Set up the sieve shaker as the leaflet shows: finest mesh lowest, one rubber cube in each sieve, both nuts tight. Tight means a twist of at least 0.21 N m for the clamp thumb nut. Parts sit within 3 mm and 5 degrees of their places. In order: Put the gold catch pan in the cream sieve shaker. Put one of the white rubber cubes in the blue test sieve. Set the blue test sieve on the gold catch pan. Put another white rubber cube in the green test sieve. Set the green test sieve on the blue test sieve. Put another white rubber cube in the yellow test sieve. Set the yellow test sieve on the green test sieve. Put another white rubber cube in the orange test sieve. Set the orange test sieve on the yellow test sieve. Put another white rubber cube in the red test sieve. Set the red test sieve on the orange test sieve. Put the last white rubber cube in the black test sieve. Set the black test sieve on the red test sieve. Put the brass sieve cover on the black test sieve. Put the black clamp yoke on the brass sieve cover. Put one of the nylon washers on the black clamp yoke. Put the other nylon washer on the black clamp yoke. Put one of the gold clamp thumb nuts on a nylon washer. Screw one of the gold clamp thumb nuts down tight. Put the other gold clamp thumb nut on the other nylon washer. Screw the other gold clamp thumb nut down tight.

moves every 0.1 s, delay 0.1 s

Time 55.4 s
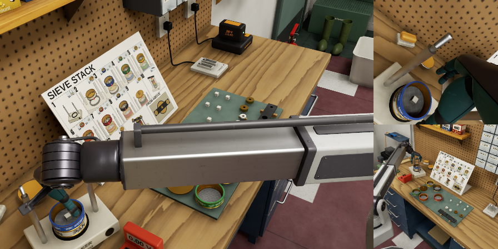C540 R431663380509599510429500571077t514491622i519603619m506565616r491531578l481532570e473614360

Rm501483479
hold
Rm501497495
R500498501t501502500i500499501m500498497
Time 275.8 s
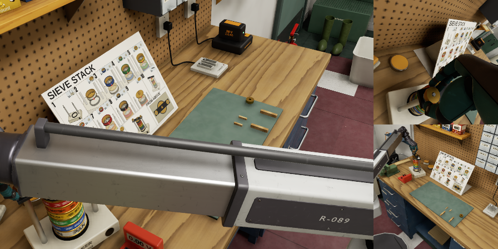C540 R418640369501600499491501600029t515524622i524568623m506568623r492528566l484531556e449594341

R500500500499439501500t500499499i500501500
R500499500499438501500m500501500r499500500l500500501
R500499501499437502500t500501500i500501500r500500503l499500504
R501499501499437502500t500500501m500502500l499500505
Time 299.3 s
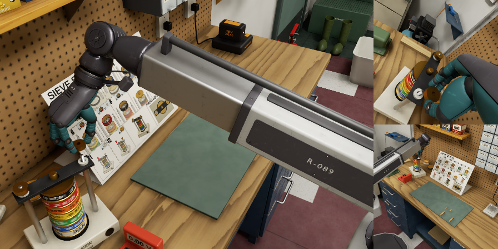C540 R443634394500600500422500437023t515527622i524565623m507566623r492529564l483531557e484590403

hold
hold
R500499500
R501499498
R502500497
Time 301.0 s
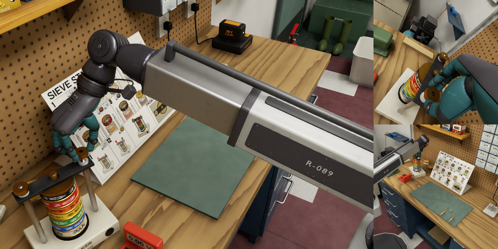C540 R444638391500600499422499437023t515527622i524565623m507566623r492529564l483531557e485593400

hold
hold
Rt502509498m499495498
hold
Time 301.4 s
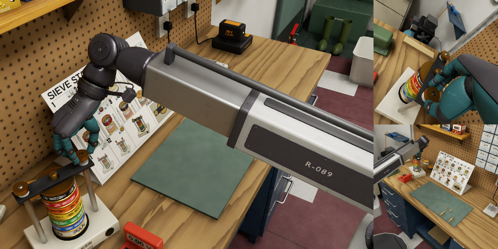C540 R444639391500600499422499437023t515527622i524565623m506566623r492529564l483531557e485594400

hold
R501499502500522499500t502510497i499494499m500494498
R500500502501544499500t502511497i499493499
R501499501501554500500t501512496
R500499501501555501500t501511497
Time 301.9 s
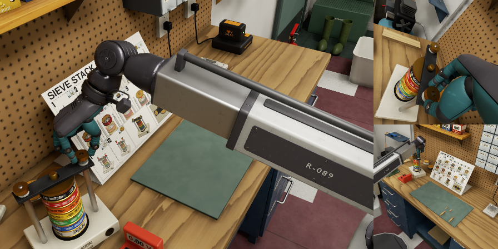C540 R444639391501600499402501482023t515528622i524565623m506566623r492529564l483531557e492594390

R500500502501555500500i498493498
R500499502501555500500t502511497
R500499502501555500500
R500499502502555500500
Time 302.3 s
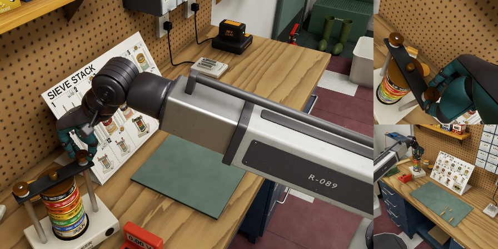C540 R444639391501600498413501549023t515528622i523565623m506565623r492529564l483531557e493594376

R501499502502555499500
R500499502502556499500
R500499502501555499500
R501499503501556499500
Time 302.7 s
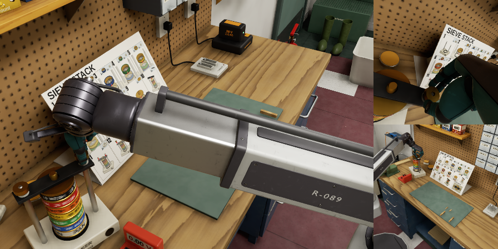C540 R444639391500600499473501596023t516527622i523565623m506565623r492529564l483531557e482594362

R501499503501555499500
R500499502501551499500t500509497i500495499m500497499r500500499
R500499502501532499500t500503499i500499500m500499500
R501499502500510499500t501500500i500501500m500501500r499500500
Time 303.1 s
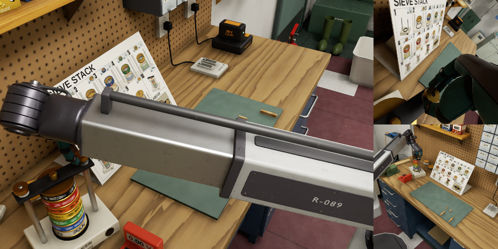C540 R444639391499600500547500588024t514526622i524564623m506565623r492529564l483531557e459594361

R501499502500497499500r499500500
R500499502500490499500t501500500i500502500m500501500r500500499
R500500501499471499500i500502500m500502500r500500499
R500500501499451500500t501498499i500504500m500504500
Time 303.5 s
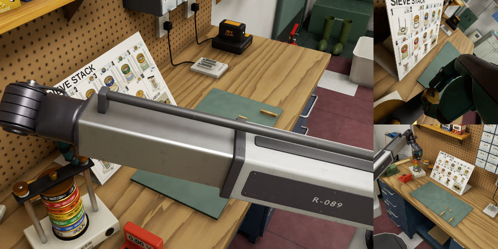C540 R444639391500600499529500596027t516524622i523567623m506566623r492529565l483531557e464594360

R501500501499440501500
R501500501500438501500
R500500501500438501500i500501500m500502500r500500503l500500503
R500500500499438501500t499501500i500501500r500501507l500500505
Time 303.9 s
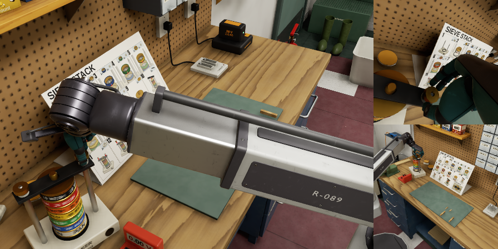C540 R444639391501600499455501589032t516522622i523570623m506569623r492529565l483531557e480594362

R500499501499438502500r500501505l500501510
R501499502499438502500l500501506
R501500502499438502500r500501503
R500500501498438501500r499501503l500501502
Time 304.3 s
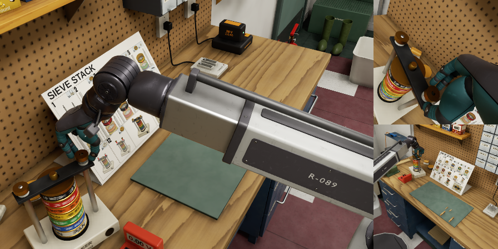C540 R445639391501600501401501510032t515523622i523570623m506571623r492530572l482531565e494594382

R500499502498438501500l500501503
R500499502498442501500t500501500m500499500r499501505l500501506
R500499502498465501500t500505500i500497500m500496500
R500499502498489500500
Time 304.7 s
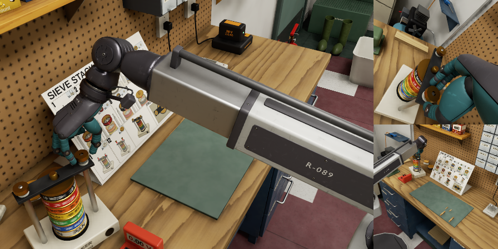C540 R444639391500600501420500440030t515525622i523570623m506569623r491531577l481532570e486594399

R501500501498503500500i500496500m500496500
R500500501499510500500t500504500i500496500m500497500
R500500501500529499500t500502500i500499500m500499500l501500500
R500500501500549499500t501507498i500498499m500497498r500499497l501500498
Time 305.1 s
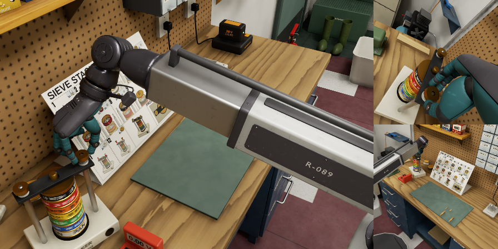C540 R444639391501600500410500456025t515527622i524567623m506567623r491532578l482532570e489594396

R501500501501560500500t502511497i499496499m500496498r501499496l502499496
R500500501501562500500t503511496m500494498
R499499501501563500500i499495499r500499496l502500496
R499499501502562500500t502511497i499494499m500493498r500499496l502500496
